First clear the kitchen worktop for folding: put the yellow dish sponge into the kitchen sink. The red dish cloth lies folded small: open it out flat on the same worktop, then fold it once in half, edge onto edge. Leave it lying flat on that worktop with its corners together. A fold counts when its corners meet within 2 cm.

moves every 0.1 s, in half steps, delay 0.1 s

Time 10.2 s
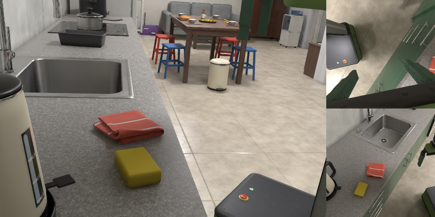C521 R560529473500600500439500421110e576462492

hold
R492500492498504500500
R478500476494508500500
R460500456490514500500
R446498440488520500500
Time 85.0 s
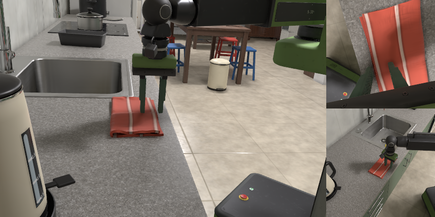C521 R496583462500600500401500487038e516516478

hold
hold
R500500500500500500492
R496500500
R492500500500500500490
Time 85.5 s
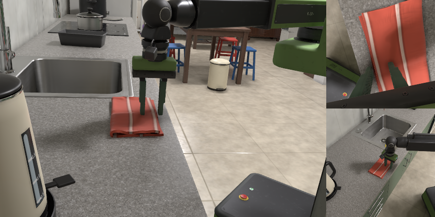C521 R496583462500600500401500487031e516516478

R488500500500500500490
R488500500500500500490
R488500498500500500490
R488500498500500500491
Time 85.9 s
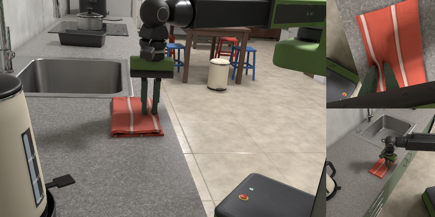C521 R494583462500600500401500487012e514516477

R488500498500500500495
R488500500
R492500500
hold
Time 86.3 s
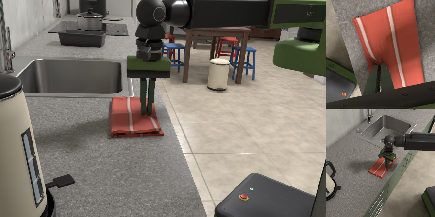C521 R492583462500600500401500487006e512516477

hold
R500500500500500500490
hold
hold
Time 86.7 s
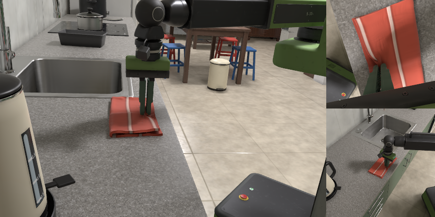C521 R492583462500600500401500487005e512516477

R500496500
R500484500e500484500
R500472500e500472500
R500466500e500466500
R500476500e500476500
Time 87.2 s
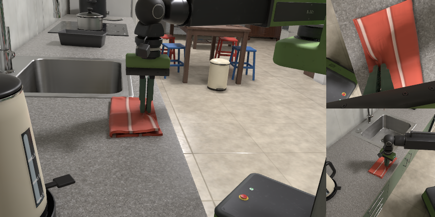C521 R492580462500600500401500487005e512512477

hold
hold
hold
R484500498498500502500
